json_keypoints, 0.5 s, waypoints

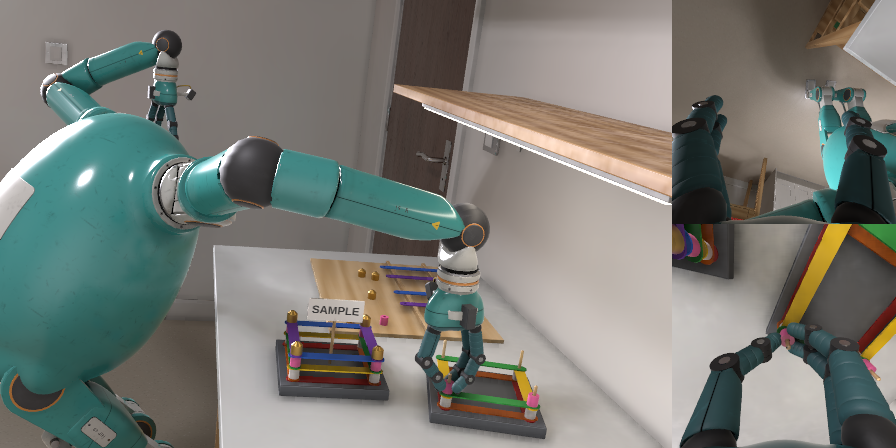R 289 -670 64, 5 -2 -100, 97 -22 5, 5, tips 0 -11 145, 12 11 146, -12 11 146. L 264 390 236, 0 -1 -100, 0 -100 1, 126, tips 0 75 145, 12 -74 147, -12 -74 147. Base. Camera -450 -1351 537, 58 78 -25, 82 -57 11
{"right": {"points": [283.4, -668.3, 183.5, 277.3, -667.6, 63.0, 301.4, -673.2, 64.3], "thumb": [0.0, -10.7, 144.8], "index": [11.5, 11.2, 146.0], "middle": [-11.5, 10.9, 146.5]}, "left": {"points": [264.7, 391.0, 355.8, 264.3, 316.8, 236.6, 264.5, 462.8, 235.1], "thumb": [0.0, 75.1, 145.4], "index": [11.5, -74.0, 146.6], "middle": [-11.5, -74.0, 146.6]}, "base": [0.0, 0.0, 0.000]}

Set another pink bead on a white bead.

{"right": {"points": [283.4, -668.4, 183.7, 272.8, -666.6, 63.0, 306.1, -674.3, 64.8], "thumb": [0.0, -16.3, 145.1], "index": [11.5, 17.6, 146.1], "middle": [-11.5, 16.3, 146.7]}, "left": {"points": [264.8, 391.2, 355.9, 264.4, 317.0, 236.6, 264.6, 463.1, 235.1]}, "base": [0.1, 0.2, 0.000]}
